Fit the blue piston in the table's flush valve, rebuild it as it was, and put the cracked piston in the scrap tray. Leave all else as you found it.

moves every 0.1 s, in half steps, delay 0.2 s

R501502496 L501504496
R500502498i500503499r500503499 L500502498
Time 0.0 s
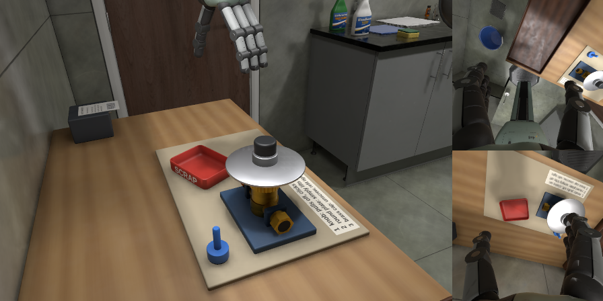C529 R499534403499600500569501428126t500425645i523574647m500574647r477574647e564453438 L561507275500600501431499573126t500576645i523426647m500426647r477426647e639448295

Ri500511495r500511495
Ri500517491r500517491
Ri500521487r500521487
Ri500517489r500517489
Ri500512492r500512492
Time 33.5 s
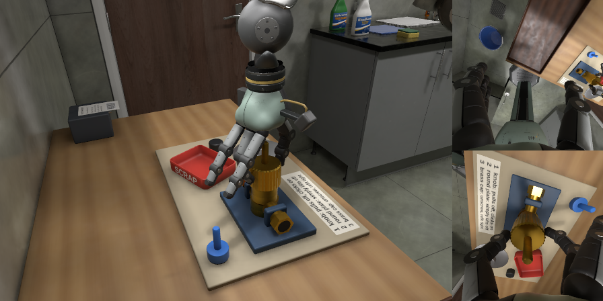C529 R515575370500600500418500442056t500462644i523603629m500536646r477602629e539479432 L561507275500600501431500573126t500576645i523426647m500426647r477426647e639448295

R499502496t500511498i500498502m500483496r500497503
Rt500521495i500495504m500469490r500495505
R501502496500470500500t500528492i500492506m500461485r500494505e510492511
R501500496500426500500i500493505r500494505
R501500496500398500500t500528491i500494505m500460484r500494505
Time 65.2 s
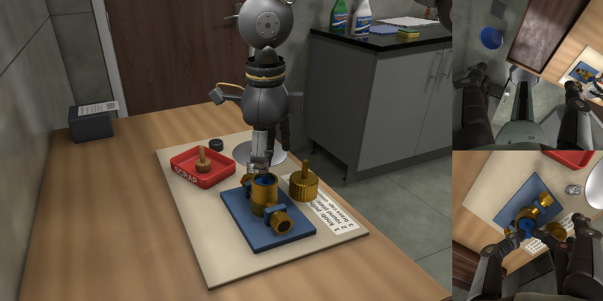C529 R515574370500600500532500595006t500488644i523579645m500512646r477578645e541474431 L561507275500600501431500573126t500576645i523426647m500426647r477426647e639448295

R500512498
R501512496
R501514496
R499502496
R500500498
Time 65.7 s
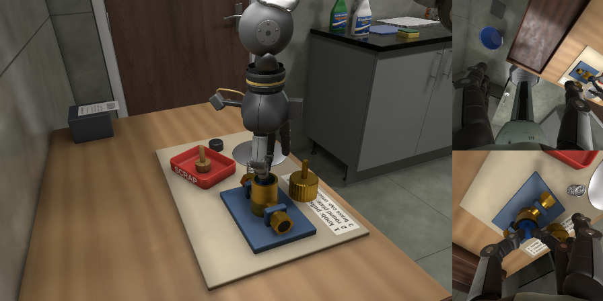C529 R515577370500600500532501595006t500488644i523579645m500512646r477578645e540475431 L562507275500600501431500573126t500576645i523426647m500426647r477426647e639448295

hold
hold
hold
hold
Rt500510496i500499500
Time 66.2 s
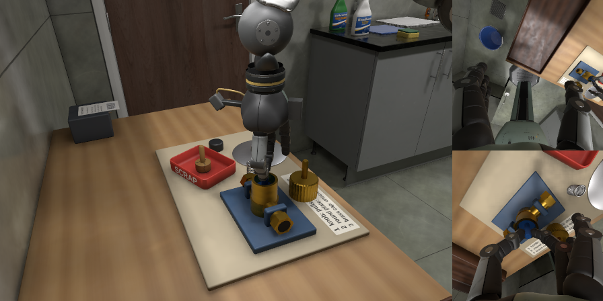C529 R515576370500600500532500595006t500488644i523579645m500512646r477578645e541474431 L561507275500600501431500573126t500576645i523426647m500426647r477426647e639448295

R500502498t500505498m500491497
R500500498t500499500i500501500m500500501
Ri500501500m500501500
hold
Rt500499500m500501499
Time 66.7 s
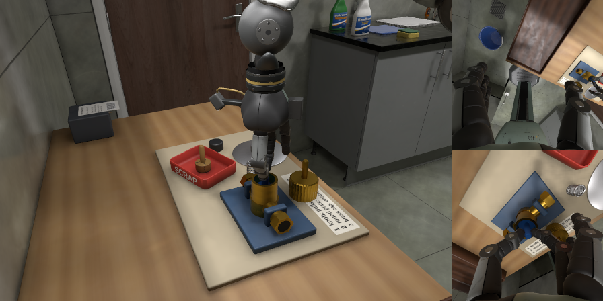C529 R515576370500600500532500595009t500486644i523580645m500513647r477578645e541474431 L561507275500600501431500573126t500576645i523426647m500426647r477426647e639448295

hold
Rt500494500i500503499m500505500r500503499
R499500496t500496500i500508495m500502500r500509495
R499494496t500494500i500510494m500505500r500512494
R499486496t500493500i500514491m500507500r500515491
R499478496t500492501i500513491m500508501r500514491
R500472498502502500500i500511492r500511492
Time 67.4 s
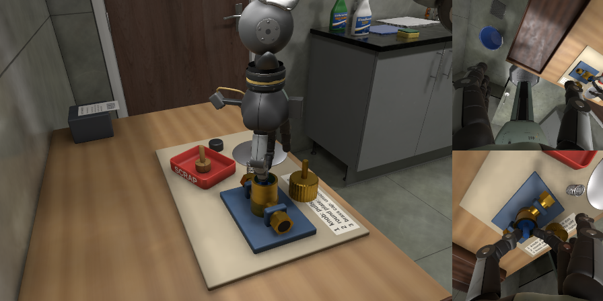C529 R515576370500600500532500595018t500482644i523585642m500517646r477585641e541474431 L561507275500600501431500573126t500576645i523426647m500426647r477426647e639448295

R496470513502514500500i500507494r500508494
R493472534500526500500t500497500i500505496m500502500r500505496e525504551
R490492562500532500500i500502498e532512568
R490514583500532500500i500503497r500501499e539514575
R489534591502532500500r500501499e535528575
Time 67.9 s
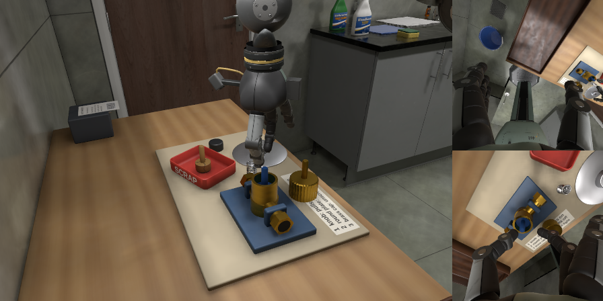C529 R514568374500600500542500591033t500474645i523600632m500525647r477601631e544472435 L561507274500600501431500573126t500576645i523426647m500426647r477426647e639448295

R488544585502532500500i500503497e526544569
R489558567502530500500
R492564548502530500500
R496556525502532500500
R499540508502530502500
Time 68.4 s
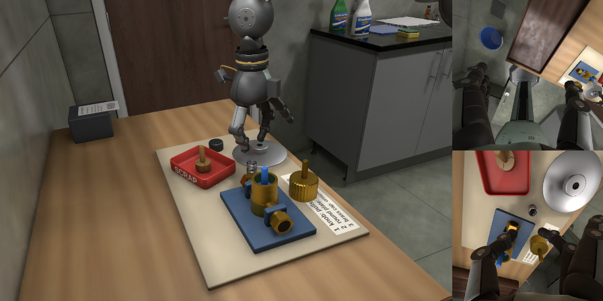C529 R511577398500600499567500574035t500473645i523600632m500526647r477602629e551479451 L562507275500600501431500573126t500576645i523426647m500426647r477426647e639448295

R500522498502520502500
hold
hold
hold
hold
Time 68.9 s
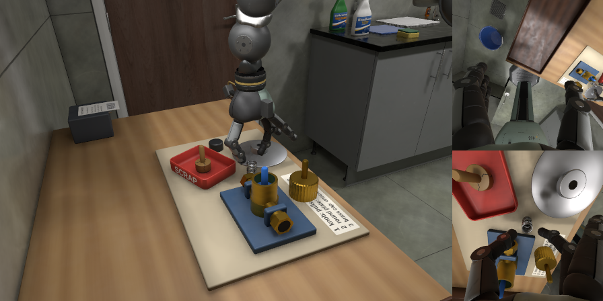C529 R511586402500600500581500559035t500473645i523600632m500526647r477602629e550486454 L561507275500600501431500573126t500576645i523426647m500426647r477426647e639448294

hold
hold
R499500494
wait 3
R499512494
R499522494t500502500i500503497m500498500
R499526494t500505500m500495500
R499526494
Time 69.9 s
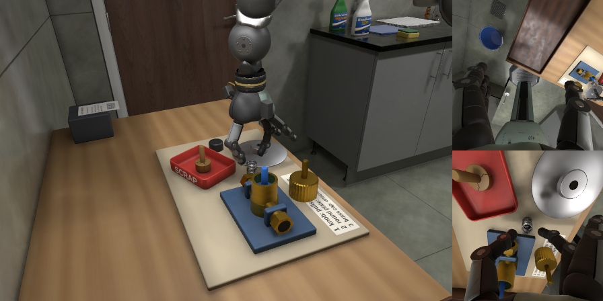C529 R511587402500600500581500559035t500473645i523600632m500526647r477602629e550486454 L562507275500600501431500573126t500576645i523426647m500426647r477426647e639448295

R499520494t500505500i500503497m500495500
R499512494t500505500m500495500
R501506494t500505500m500495500
Rt500505500m500495500
Rt500505500m500495500
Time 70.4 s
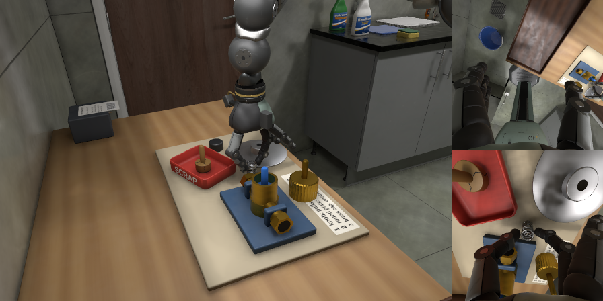C529 R510592402500600500581500559022t500479645i523599632m500519647r477602629e549489454 L561507275500600501431500573126t500576645i523426647m500426647r477426647e639448295

R499500494t500502499i500503497m500496498
R499492494t500505498i500501499m500491496r500496503
R499480494500498500500t500508497i500498502m500486494r500494505
R498458490500486500500t500508497i500495504m500487495r500494505
R500438486500474500500t500509497i500494504r500494505
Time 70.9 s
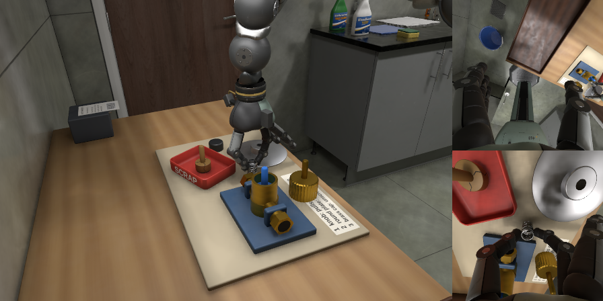C529 R511591402500600500581500559018t500481645i523598633m500516646r477600631e549489454 L561507275500600501431500573126t500576645i523426647m500426647r477426647e639448294

R501420469500468500500i500494504r500494505e518448489
R504414449500468500500i500495504r500493505e515428467
R507426424502468498500i500493504r500493504e504428453
R509444407502468498500e490448443
R510462401500468500500i500496502r500494503e486464443
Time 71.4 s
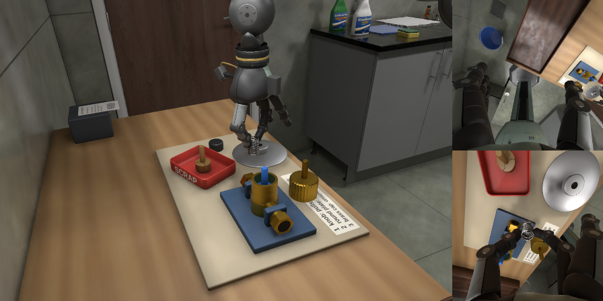C529 R512572394499600500564500577017t500481645i523590639m500516646r477591638e552475449 L562507275500600501431500573126t500576645i523426647m500426647r477426647e639448295

R509476407498468500500i500495502r500493504e485476450
R508488428498468500500e484494466
R504496451498470500500i500495502r500493503e489504484
R502500473498482500500i500496502
R500502490
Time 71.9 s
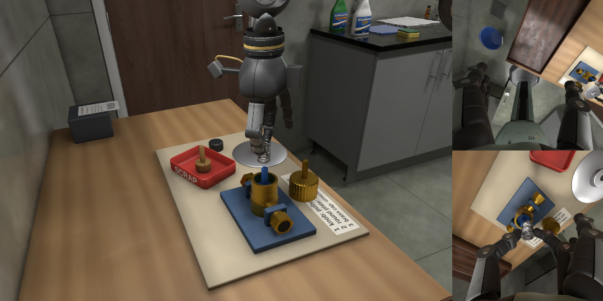C529 R515564371500600501537499593017t500481645i523581643m500516646r477582643e548464431 L561507275500600501431500573126t500576645i523426647m500426647r477426647e639448295

hold
hold
R497512496
R497522496
R498530498
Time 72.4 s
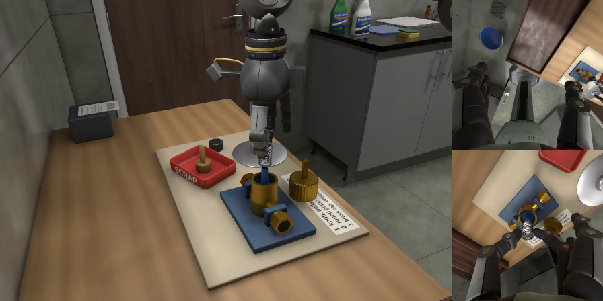C529 R515564370500600500532500595017t500481645i523578645m500516646r477578645e547464429 L561507275500600501431500573126t500576645i523426647m500426647r477426647e639448295

R498536498
R500538498
R501536496t500506498m500491497
R499528496t500502499m500497499
R499518496t500499500m500501500
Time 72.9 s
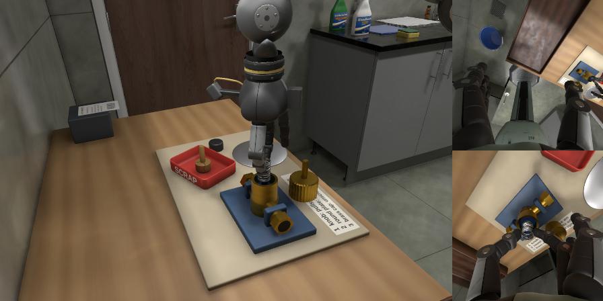C529 R514573370500600500532500595017t500481645i523578645m500516646r477578645e544467428 L561507275500600501431500573126t500576645i523426647m500426647r477426647e639448295

R499512496
R502508498t500499500
Rt500499500m500501500
R499500496t500498500i500502499r500502499
R499494496t500495500i500503499m500505500r500503499
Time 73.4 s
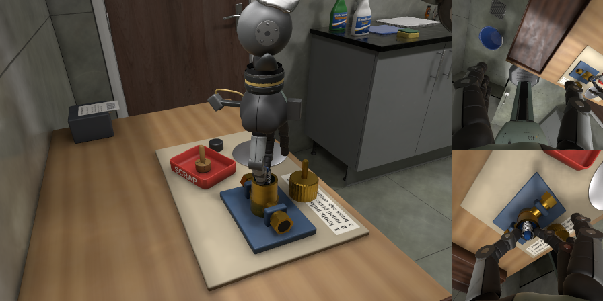C529 R514576370500600500532500595020t500480645i523578645m500518646r477578645e542469427 L561507275500600501431500573126t500576645i523426647m500426647r477426647e639448295

R499486496t500492500i500513493m500508500r500513493
R499476496t500490500i500516491m500511500r500517491
R502470498500498500500t500488500i500516489m500512500r500516490
R511474502502486500500t500488500i500512491m500512500r500512491
R522484510502474500500t500487500i500508493m500512500r500505496
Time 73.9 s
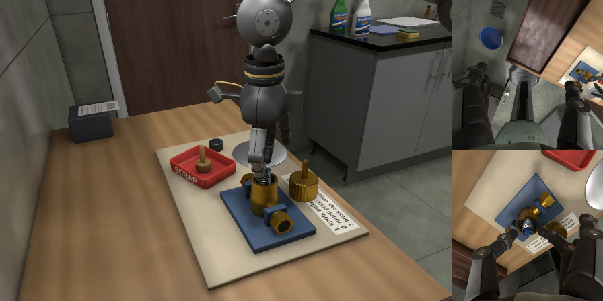C529 R514572370500600500532500595038t500472645i523591638m500527647r477592637e544468428 L561507275500600501431500573126t500576645i523426647m500426647r477426647e639448295

R536496520500468500500t500489500i500506495m500510500r500508493
R549508528500468498500
R559516535500468498500r500504496
R561518534500468500500r500503498
R551518528500468500500
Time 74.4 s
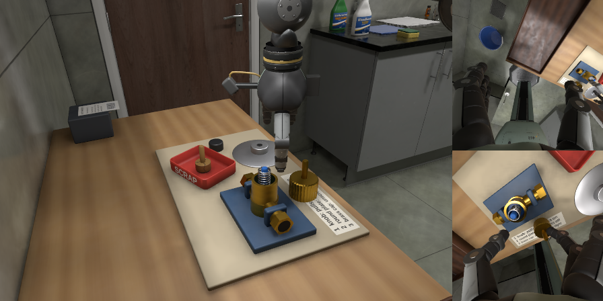C529 R524570376500600500507500600066t500457645i523602630m500541647r477601631e548466435 L561507275500600501431500573126t500576645i523426647m500426647r477426647e639448295

R542518521500468500500
R529516513502470500500r500501499
R517514507502472500500
R509510503502482500500
R502504498500494500500
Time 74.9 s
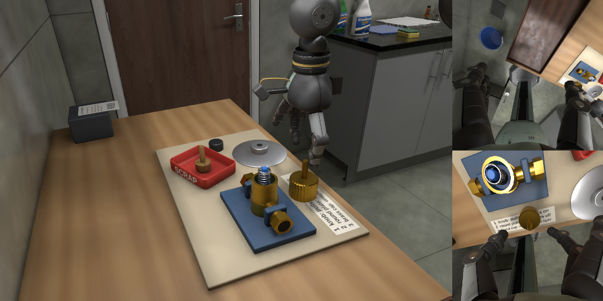C529 R535575384500600500478500598068t500456645i523602629m500542647r477603629e552470445 L562507275500600501431500573126t500576645i523426647m500426647r477426647e639448295

hold
hold
R499520496
R499540496
R499554496
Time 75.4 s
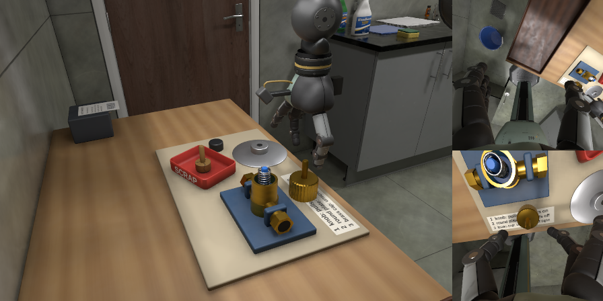C529 R536576384500600500473500596068t500456645i523602629m500542647r477603629e552471446 L561507275500600501431500573126t500576645i523426647m500426647r477426647e639448295

R497560494t500501500m500498500
R499556494t500505500m500495500
R499548494
R501534494t500505500m500495500
R501522494t500505500m500495500
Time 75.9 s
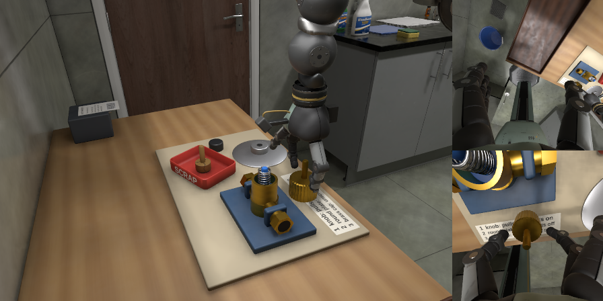C529 R535590385500600500473500596064t500458645i523602629m500539647r477603629e546479444 L561507275500600501431500573126t500576645i523426647m500426647r477426647e639448295

Rt500505500m500495500
R499504494t500505500m500495500
Rt500505500m500495500
Rt500505499m500493499
Rt500515496i500496504m500478494r500495504
Rt500525493i500494505m500464487r500494505
R499492494t500527492i500494505m500460484r500494505
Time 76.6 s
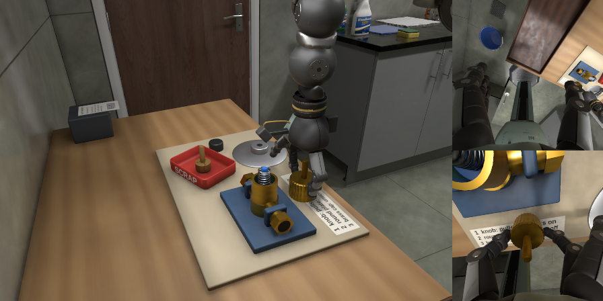C529 R536594385500600500473500596052t500464645i523602629m500533647r477603629e544482443 L561507275500600501431500573126t500576645i523426647m500426647r477426647e639448295

R499480494500498500500t500528491i500494505m500459483r500494505
R499470494500486500500i500494505r500494505
R499458494500474500500i500493505r500493505
R496442490500468500500r500493504
R494430489502464500500r500494504
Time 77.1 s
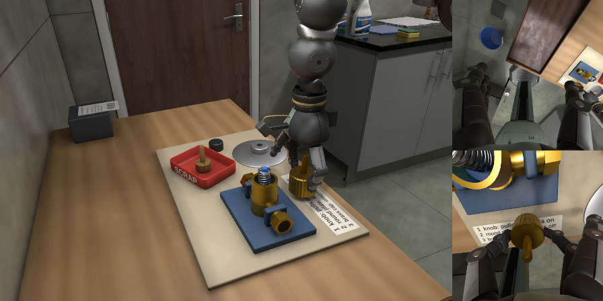C529 R535590385500600500469500595048t500466645i523595636m500532646r477594636e546480444 L561507275500600501431500573126t500576645i523426647m500426647r477426647e639448295

R487426486502464500500i500496503r500494504
R479428481500466500500i500495503r500493504
R469436473500468500500i500496502r500496502
R458448467500468500500i500499500
R449470460500468500500i500499500r500499500
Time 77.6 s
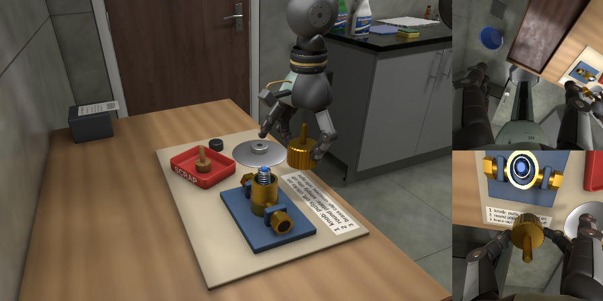C529 R533572383500600500440500580048t500466645i523587641m500532646r477585642e553468444 L562507275500600501431500573126t500576645i523426647m500426647r477426647e639448295

R442488455500466500500i500497502r500498501
R444500457500466500500
R454504465500466500500i500496502r500497501
R467508475500468502500i500499500
R479508483498470502500
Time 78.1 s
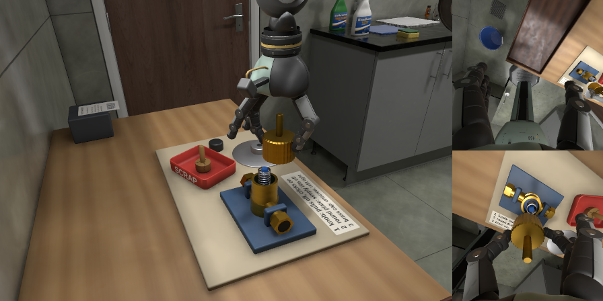C529 R520564373501600500418500557048t500466645i523583643m500532646r477581644e550461431 L561507275500600501431500573126t500576645i523426647m500426647r477426647e639448295

R490504489498480500500i500499500r500499501
Ri500497501
hold
hold
hold
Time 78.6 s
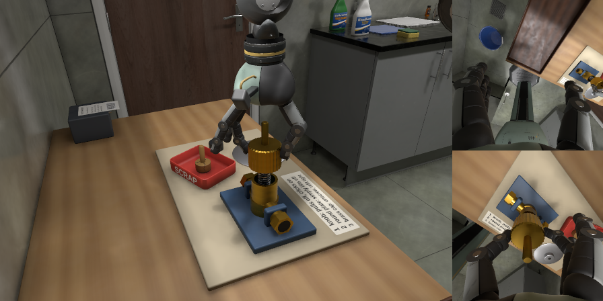C529 R515565369500600500408500538048t500466645i523580644m500532646r477579645e549460426 L561507275500600501431500573126t500576645i523426647m500426647r477426647e639448295

hold
R502502498
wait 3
R499502496
R499508496
R500516498
R500524498
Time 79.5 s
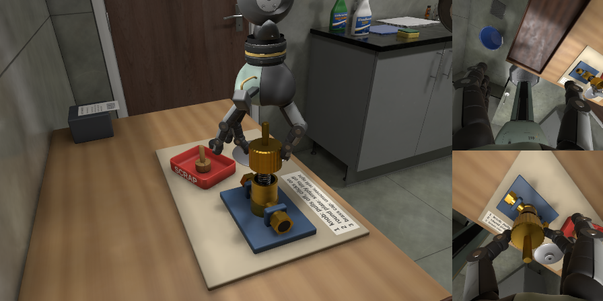C529 R515566370500600500408500539048t500466645i523579645m500532646r477578646e548460426 L561507275500600501431500573126t500576645i523426647m500426647r477426647e639448295

R499528496
R501528496
R501522496
R499516496
R500512498
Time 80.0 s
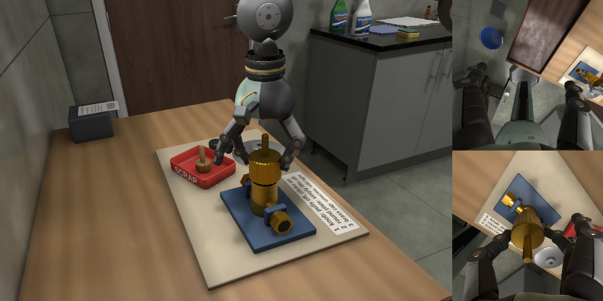C529 R515572370500600500408500538048t500466645i523579645m500532646r477578646e546463425 L561507275500600501431500573126t500576645i523426647m500426647r477426647e639448295

R500512498
hold
hold
R496508499
R496504501
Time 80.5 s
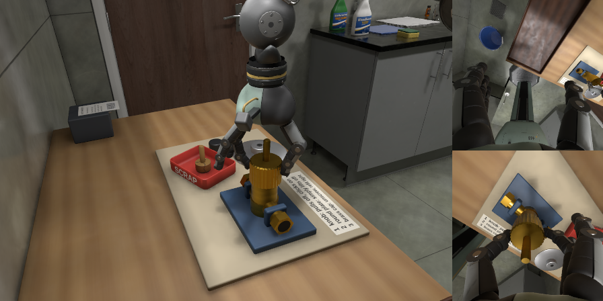C529 R515574369499600500408500538048t500466645i523579645m500531646r477578646e545464425 L562507275500600501431500573126t500576645i523426647m500426647r477426647e639448295

R496504499
R497506494
R501500492
R503500493
R505500493
